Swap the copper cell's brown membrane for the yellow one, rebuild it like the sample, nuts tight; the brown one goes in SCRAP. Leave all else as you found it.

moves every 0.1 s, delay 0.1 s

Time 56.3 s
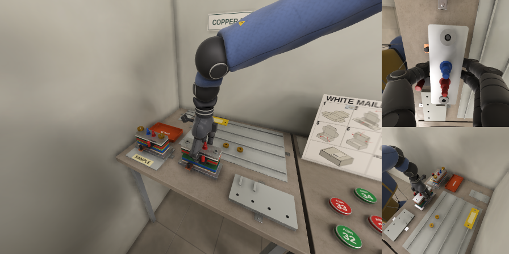C534 R510597351499600500547500588050t500463676i515536678m485536678e607465323 E507534

R499489499
hold
hold
hold
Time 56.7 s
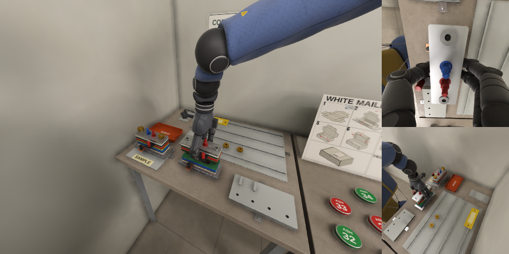C534 R510594351499600500547500588050t500463676i515536678m485536678e607463320 E507534

R499497499
hold
R499499499
R499503499
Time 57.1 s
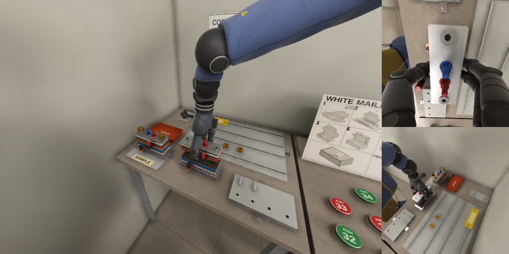C534 R510594351499600500547500588050t500463676i515536678m485536678e607463320 E507534

R499506499
R499507499500500499500
R499507499
R499507499
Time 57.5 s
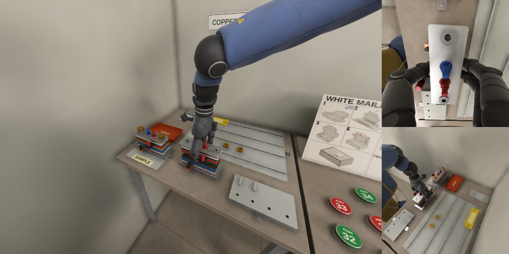C534 R510598351500600500547500588050t500463676i515536678m485536678e606464322 E507534

R499507499
R499507499
R499506499
R499505499
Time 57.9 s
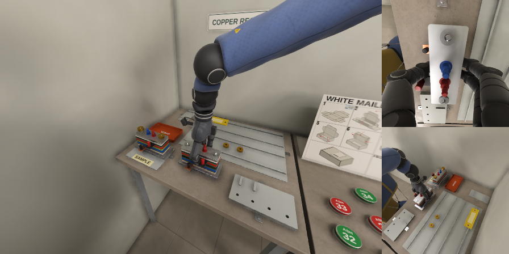C534 R510602351500600500547500588050t500463676i515536678m485536678e606467325 E507534

R499503499
hold
R499498499
hold
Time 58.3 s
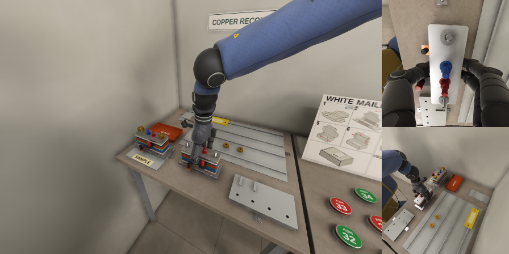C534 R510604351500600500547500588050t500463676i515536678m485536678e605468326 E507534

hold
R499500500t500510498i500492499m500492499
Rt500501500i500499500m500499500
Rt500499500i500502500m500502500
R499499499t500497500i500503500m500503500
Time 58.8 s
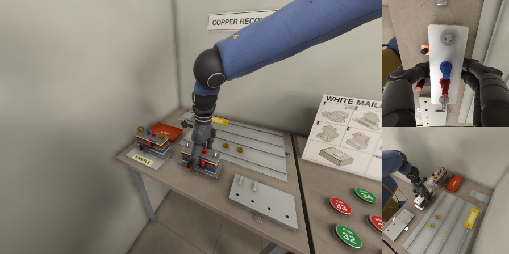C534 R510604351500600500547500588051t500463677i515536678m485537678e605468326 E507534

Rt500497500i500504500m500504500
Rt500492500i500507500m500507500
hold
Rt500495500m500504500
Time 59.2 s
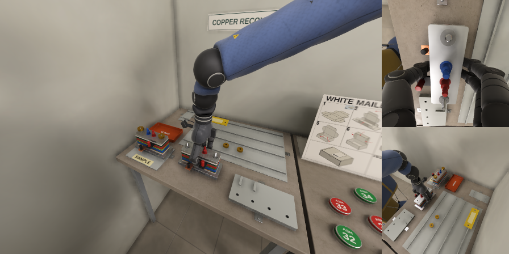C534 R510604351500600500547500588063t500457677i515542678m485542678e605468326 E507534

hold
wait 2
R499500499
hold
hold
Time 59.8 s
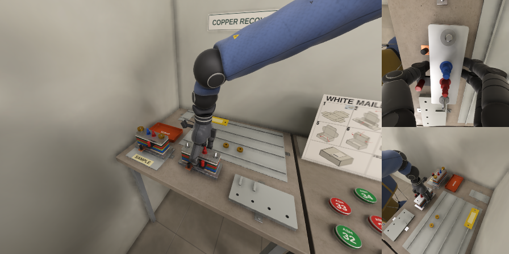C534 R510605351500600500547500588068t500454677i515545678m485545678e605468327 E507534

hold
R499500499e499499499
hold
hold
hold
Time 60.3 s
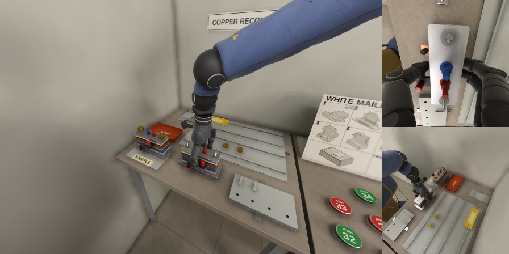C534 R510605351500600500547500588068t500454677i515545678m485545678e605468326 E507534

Rt500504500i500496500m500496500
Rt500505500i500495500m500495500
Rt500505500i500495500m500495500
Rt500505500i500495500m500495500
Rt500505500i500495500m500495500
Rt500505500i500495500m500495500
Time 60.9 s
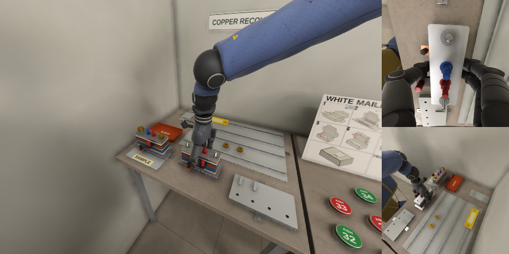C534 R510605351500600500547500588058t500459677i515540678m485540678e605468326 E507534

Rt500505500i500499500m500499500
Rt500504499i500497499m500497499
Rt500512497i500491498m500491498
Rt500518494i500485496m500485496
Rt500519494i500484496m500484496
R499496499t500519494i500483496m500483496
R499492499t500519495
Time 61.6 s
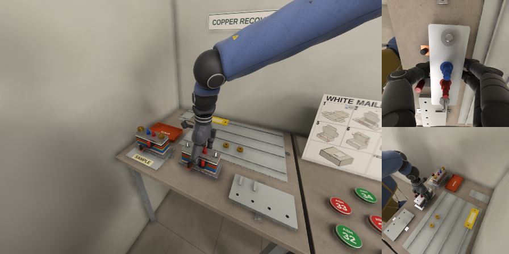C534 R510605351500600500547500588050t500464676i515537678m485537678e605468326 E507534

R499488499
R499484500
R499482500
R499480499
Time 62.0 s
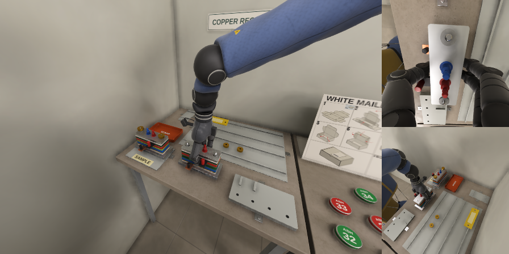C534 R510602351500600500547500588050t500464676i515536678m485536678e606466324 E507534

R499481499
R498485499
R498491499
hold
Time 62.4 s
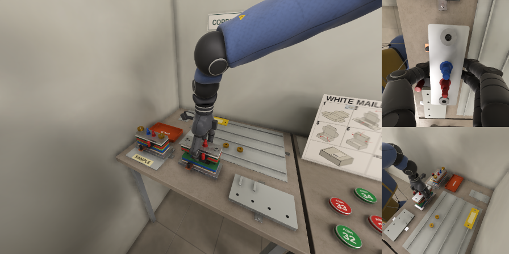C534 R510595351500600500547500588050t500464676i515536678m485536678e607463321 E507534

hold
hold
R499490499
R499484499
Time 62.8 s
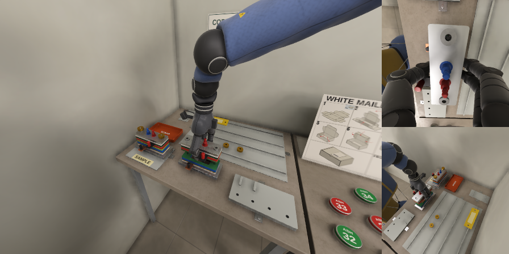C534 R510595351500600500547500588050t500464676i515536678m485536678e607463321 E507534

R499480499
R499480499e501492490
R499479500e501491490
R499478500e501492490
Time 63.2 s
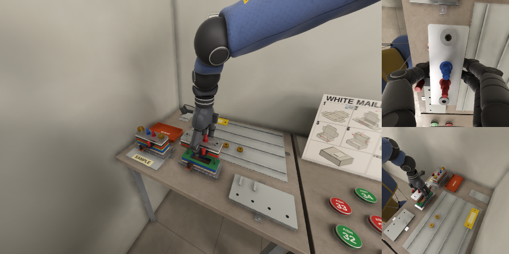C534 R510588351500600500548500588050t500464676i515536678m485536678e607460317 E507534

R500481502500502500500e502494492
R500487505500506500500e501498496
R501497513500514500500e501505505
R502506520500521500500e500511512
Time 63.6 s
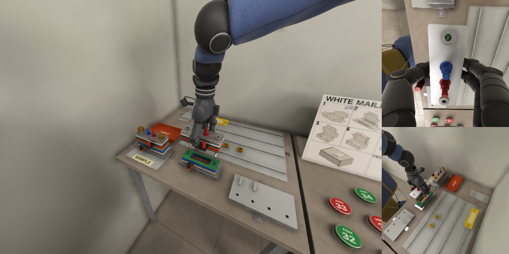C534 R511582353500600500551500586050t500464676i515536678m485536678e608458314 E507534

R504513525500526500500e500516517
R504515529500530500500e500518519
R505515530500532500500e500519519
R504515530501533500500e500519519
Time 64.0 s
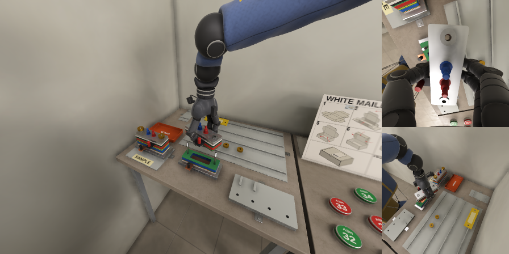C534 R512587363500600499578501562050t500464676i515536678m485536678e607463320 E507534

R504515530501533500500e500520519
R505515530501532500500e500520518
R505516531501532500500e499521518
R505515530501532500500e499522518
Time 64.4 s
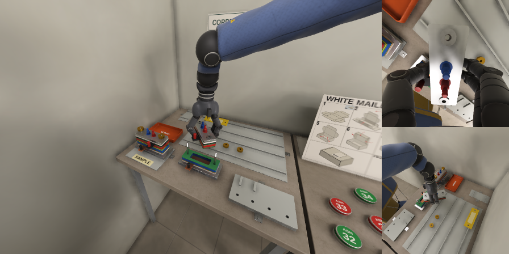C534 R515595376500600499598500518050t500464676i515536678m485536678e607471328 E507534

R504514530502532500500e498521517
R504514529502531500500e498520516
R503512524501526500500e497518514
R502509517501519500500e498515511
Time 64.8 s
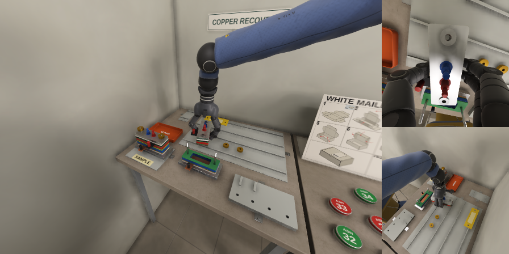C534 R517603389500600500596500472050t500464676i515536678m485536678e606480335 E507534

R501509509501511500500e499512508
R500509503e499510507
R499509500501501499500e499508506
R499506499e499506505
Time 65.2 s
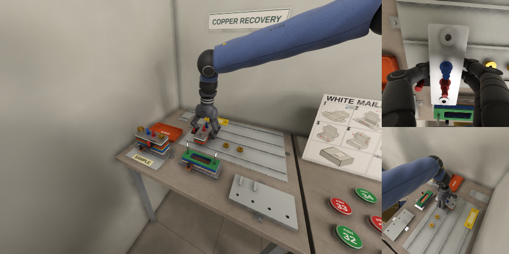C534 R518608394500600500589500454050t500464676i515536678m485536678e606485339 E507534

R499505499e500505503
R499503499e501505503
R499501499e501504502
Re500502501
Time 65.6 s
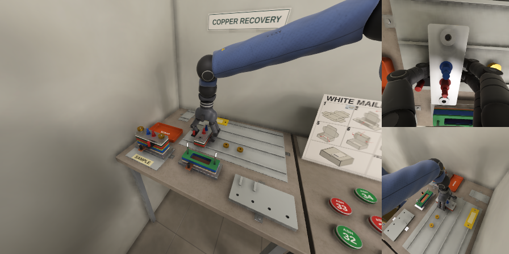C534 R518612394501600501589500454050t500464676i515536678m485536678e605487340 E507534

hold
hold
R499499500t500515496i500488498m500488498
Rt500505499i500496499m500496499
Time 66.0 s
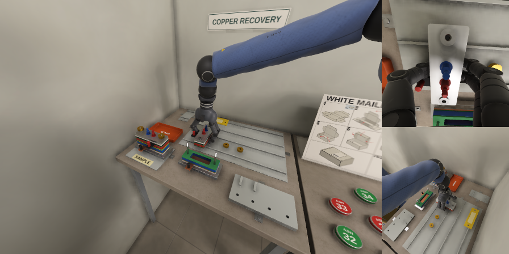C534 R518612394501600501589500454050t500464676i515536678m485536678e605487340 E507534

R499498499t500499500i500501500m500501500
Rt500498500i500502500m500502500
Rt500498500i500504500m500504500
Rt500497500i500504500m500504500
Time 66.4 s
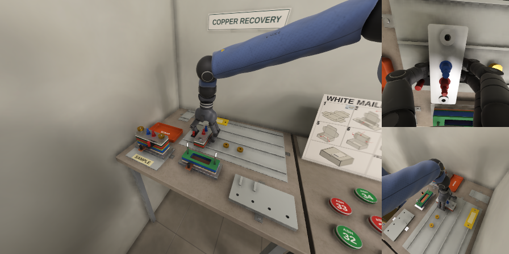C534 R518613395501600501589500454055t500461677i515538678m485538678e605487341 E507534

Rt500492500i500506500m500506500
Rt500493500i500505500
Rt500496500
hold
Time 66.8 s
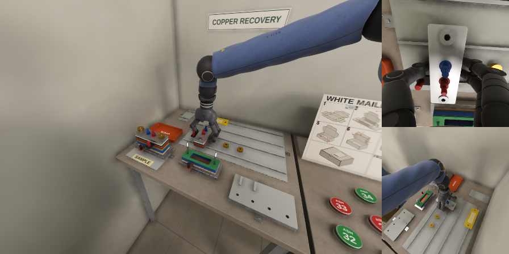C534 R518612395501600501589500454067t500454677i515543678m485543678e605487341 E507534

R499497499
R499490499
R499481499
R499470499e500485490
R499462499e499481487
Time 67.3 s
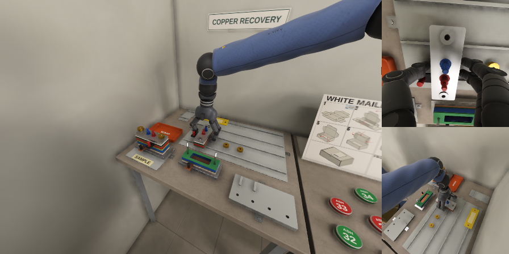C534 R518609394500600501589500454068t500454677i515544678m485544678e606485339 E507534

R499461499e499481487
R499465500e499484489
R499474500e498489493
R499483500e499494496
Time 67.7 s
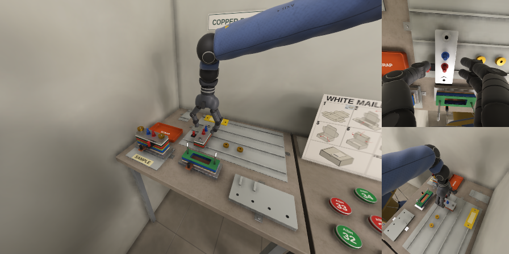C534 R518594395500600501589500454068t500454677i515544678m485544678e605477334 E507534

R499491499e499498499
hold
hold
hold
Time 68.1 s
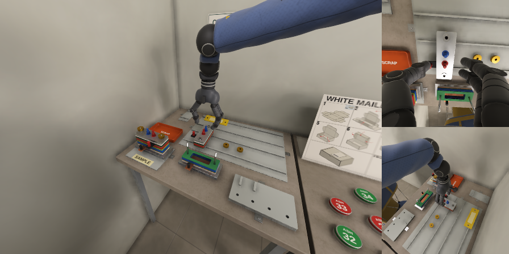C534 R518589395500600501589500454068t500454677i515544678m485544678e605475332 E507534

Rt500498501i500503501m500503501
Rt500486503i500514503m500514503
Rt500470503i500524503m500527503
Rt500463500i500537500m500539500
Rt500471498i500534498m500529499
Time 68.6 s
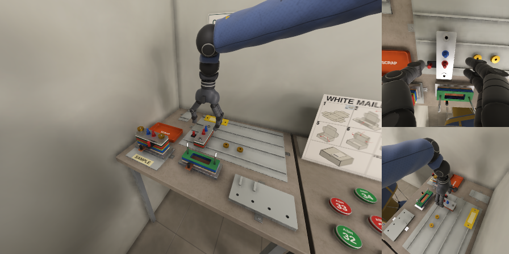C534 R518589395501600501589500454106t500433680i515562681m485563681e605475332 E507534

Ri500523497m500521497
Rt500490498
Rt500494498i500502499
Rt500497498
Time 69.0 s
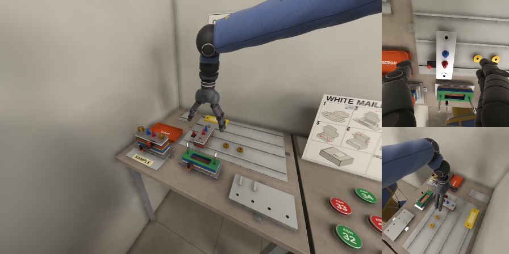C534 R518589395501600501589500454152t500409677i515590679m485590679e605475332 E507534

R499494499t500509500i500492500m500492500
R499487500t500513500i500488500m500488500
R501484503500504501500t500512500
R504488508500509501500t500509499i500490499m500491499
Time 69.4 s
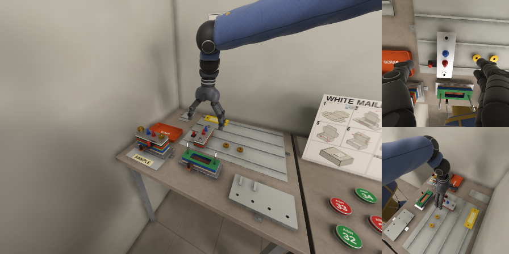C534 R518586395500600501588500453140t500418677i515581679m485580679e605474331 E507534

R508496517501517502500t500507499i500490499m500490499
R512503526502526503500t500506500i500489500m500490500
R517508534503534503500t500506500i500489500m500489500e511519509
R521509540504540503500t500507500i500488500m500488500e510520510
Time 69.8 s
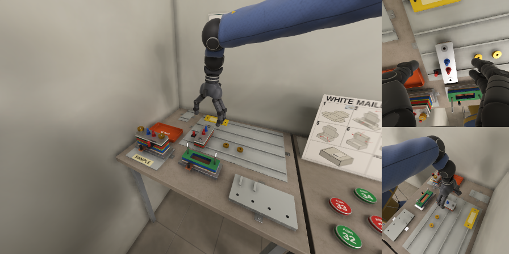C534 R522586404497600503570504429119t500427677i515569678m485569678e608477332 E507534

R521510543505543503500t500507500i500489500m500489500e508522512
R522510544506544502500t500508500i500488500m500488500
R522511544506545501500t500508500i500488500m500488500
R521510543506544500500t500509500i500488497m500488498e486508512
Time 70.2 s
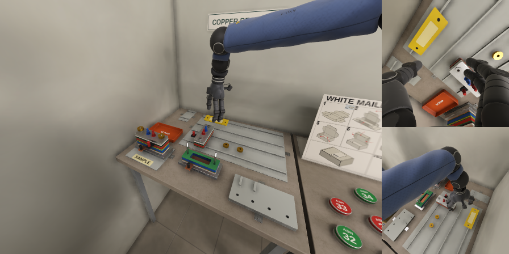C534 R532591422498599511515511402097t500435677i515555678m485555678e611485337 E507534

R518510539506539499500t500509500i500488491m500488492e479502511
R514509531506532498500t500509500i500488486m500488487e481506512
R510515521504523498500t500509500i500495492m500495492
R506521512503513499500t500511494i500497493m500496493
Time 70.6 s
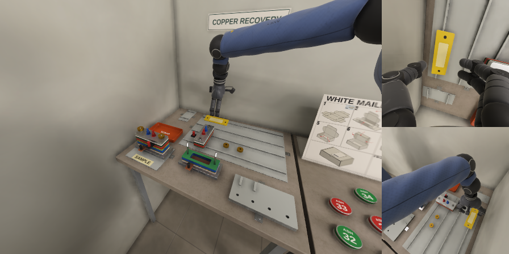C534 R539596438506598516463517409070t500446677i515538667m485539668e605488342 E507534

R502522505502505499500t500512489i500499497m500498496
R500518500t500511488i500500499m500499499
R498510499t500506499i500497499m500497498
R498503499t500498502i500500499m500500499
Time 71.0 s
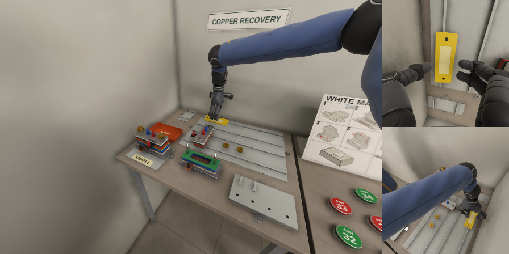C534 R541605440509598517456519412054t500461666i515537664m485537665e603494345 E507534

R499499499500500500500t500500497
R499499499t500503496i500498499m500499499
Rt500509495i500494498m500494498
Rt500501497i500501500m500501500
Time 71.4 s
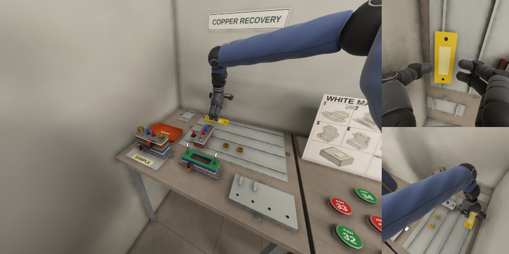C534 R540605440508598517456519412051t500462664i515535663m485535663e604495346 E507534

Ri500502501
R499502501
R500510504500501500500
R501514505500502500500
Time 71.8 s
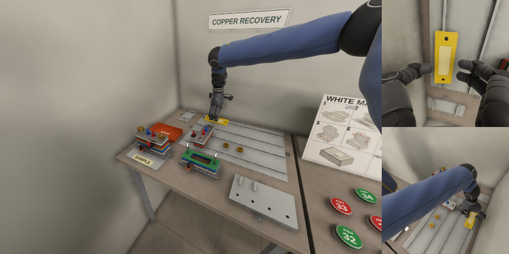C534 R541606441509598517456519412051t500462662i515536663m485536663e603495346 E507534

R500513504
R500509503
R500508502
R500507501
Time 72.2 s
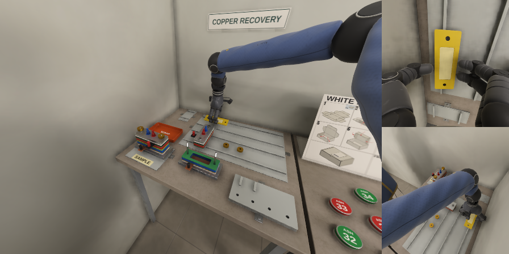C534 R541612443509598517455519413051t500462662i515536663m485537663e603499348 E507534

R499507500
R499504499
R499501499
hold
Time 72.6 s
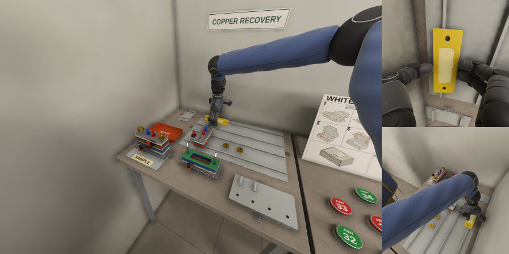C534 R541615443509598517455519413051t500462662i515536663m485537663e603501349 E507534

hold
R499499499t500506497i500496497m500495497
R499500499
Ri500496497
Rt500498501i500501500m500501500
Rt500501500i500499500m500499500
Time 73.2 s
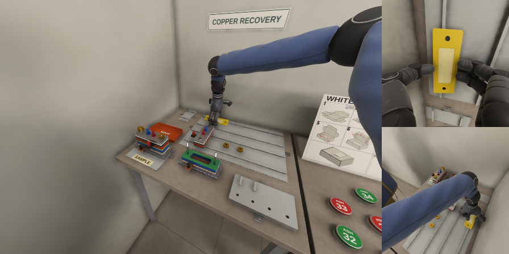C534 R541615443509598517455519413046t500465660i515534661m485534661e603501349 E507534

Rt500504499i500497499m500497499
Rt500507497i500494498m500494498
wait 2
R499495499
R499491499e495496500
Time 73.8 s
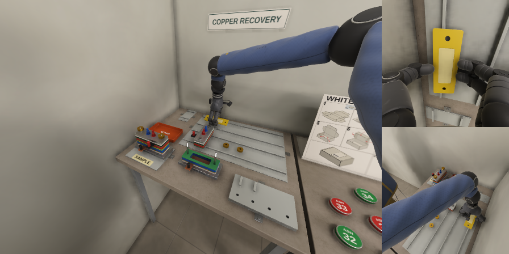C534 R541615443509598517455519413046t500465660i515534661m485534661e603501349 E507534

R499488499
R499485499
R500479499
R499471499
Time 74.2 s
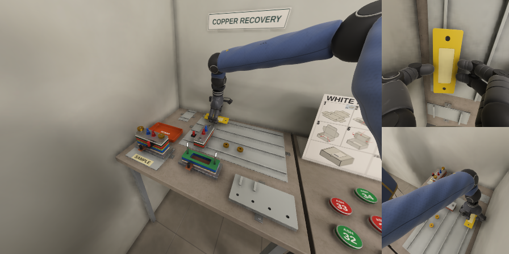C534 R541611443509598517455519413046t500465660i515534661m485534661e603498348 E507534

R497467494499495500500
R495469487499488500500
R492477476499477500500
R488484466498467500500e518483482
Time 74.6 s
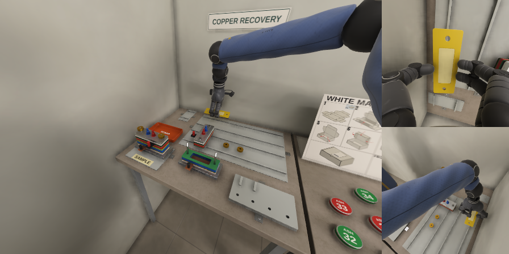C534 R541599441507598517462518409046t500465660i515534661m485534661e604492344 E507534

R486488457497459500500e520482480
R483489451496453500500e520483480
R482489449496451499500e517485481
R482490449496450499500e511484482
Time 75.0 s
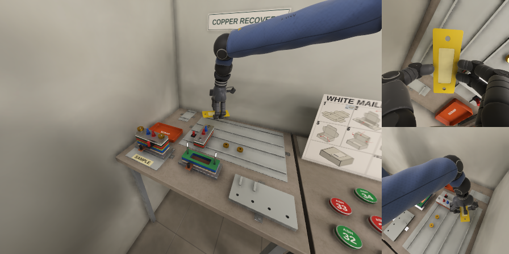C534 R535594424498599515517515403046t500465660i515534661m485534661e612483335 E507534

R481490450496450498500
R481489450496451498500
R481489449497450497500
R482490449497450497500e492478485
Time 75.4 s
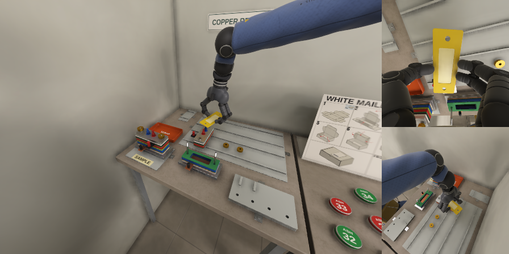C534 R527590403493599507578510438046t500465660i515534661m485534661e615475327 E507534

R481490449498450497500e488475484
R480490449498451496500
R480490448499450496500
R481490449500451497500
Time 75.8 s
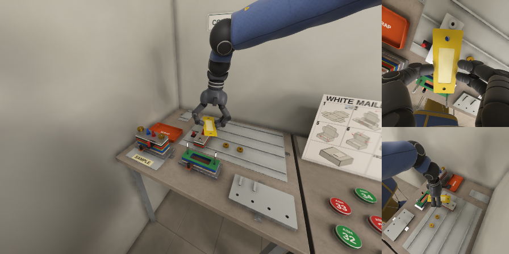C534 R520586382496600501600504505046t500465660i515534661m485534661e610464320 E507534

R482490450500452497500e487477480
R482490452501454497500e486477480
R484492459501461498500e489482483
R488495468500470499500
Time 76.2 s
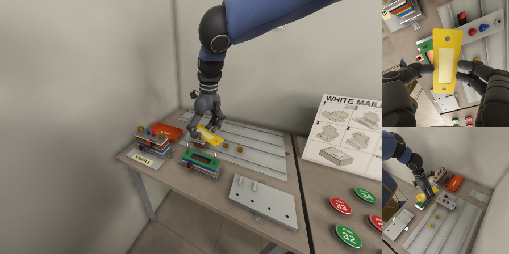C534 R513582361500600501573499569046t500465660i515534661m485534661e604453311 E507534

R492504480500481499500
R495512490500490500500
R497516496499496500500
R499515498
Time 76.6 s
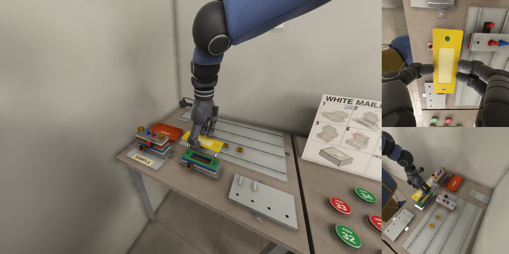C534 R510584352501600502548497588046t500465660i515534661m485534661e602451309 E507534

R499508499
hold
hold
R499500499501500500500
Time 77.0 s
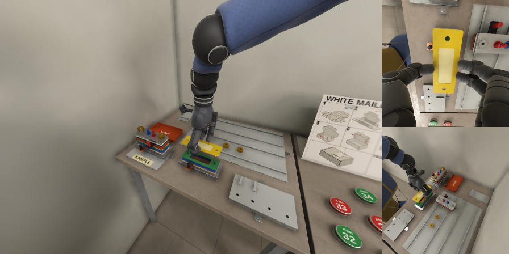C534 R510588351501600501547498588046t500465660i515534661m485534661e602453311 E507534

R498502499
R498503499
R499503499
R499502499
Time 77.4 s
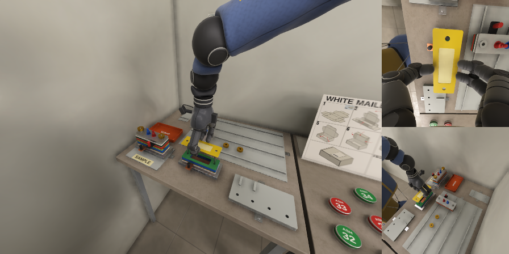C534 R510589352501600502547498588046t500465660i515534661m485534661e601453312 E507534

R499502499
R499502499
R499502499
R499501499
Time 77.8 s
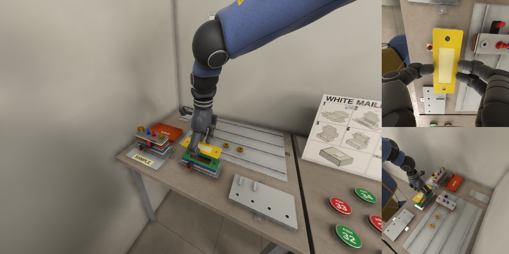C534 R510591351501600502547498588046t500465660i515534661m485534661e601454313 E507534

R499501499
hold
hold
hold
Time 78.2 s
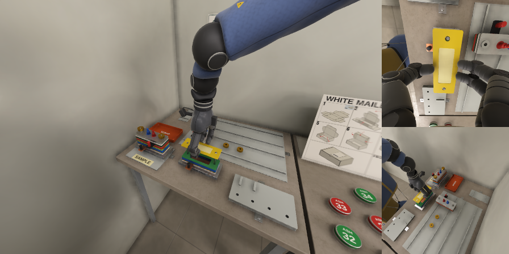C534 R510592351501600502547498588046t500465660i515534661m485534661e601454314 E507534

hold
R499501500
R499503500500501500500
R499505499e498502503
R499506499
R498506499
